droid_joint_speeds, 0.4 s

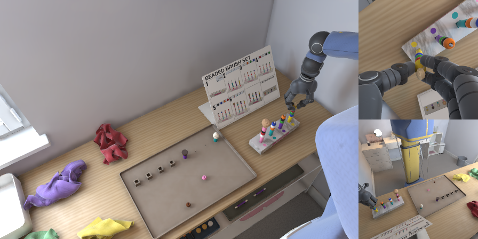R joints 48 87 -69 99 -69 -5 52, 529 -743 159, 1 0 -100, 67 74 1, 5, tips 0 -15 175, 15 12 176, -15 12 177. Torso joints 884. Base. Camera 133 215 1258, 50 -36 -79, -64 -77 -6

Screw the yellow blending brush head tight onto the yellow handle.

[-0.08, 0.00, 0.08, 0.00, -0.01, 0.01, 1.76, 1.00, 0.000, 0.000, 0.000, 0.000, 0.000, 0.000, 0.000, 0.000, 0.000, 0.000, 0.000, 0.000, 0.000]
